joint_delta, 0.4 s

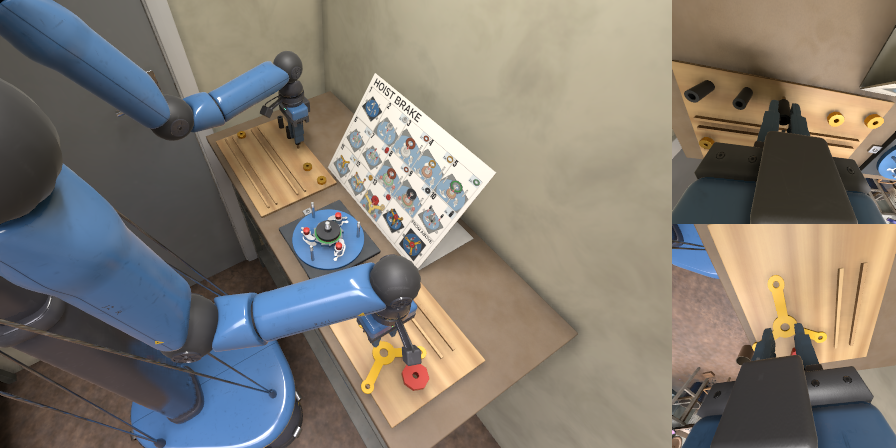R joints 22 0 105 0 -105 -111, 411 -345 80, 0 0 -100, 100 -1 0, 30. L joints 10 19 77 0 -96 -9, 549 296 58, 0 0 -100, 0 -100 0, 17. Torso joints 803. Base. Camera 210 -524 790, 30 52 -80, 86 -51 -1

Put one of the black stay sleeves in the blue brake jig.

R500500499500500500500 L455482641500375544494
